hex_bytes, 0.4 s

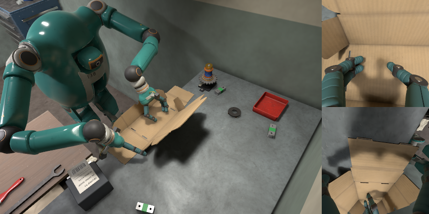R -226 741 492, 20 92 35, -87 0 50, 126, tips 0 -101 126, 12 102 129, -12 102 129. L -83 741 655, 39 89 -22, -65 9 -76, 53, tips 0 35 144, 12 -35 147, -12 -35 146. Base. Camera 1614, -7 72 69, 99 10 0

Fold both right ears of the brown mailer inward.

69E8279058AF71C96B0008008008008007D48188007D981480080080080080080075C8007F180F800800800800800800800800800
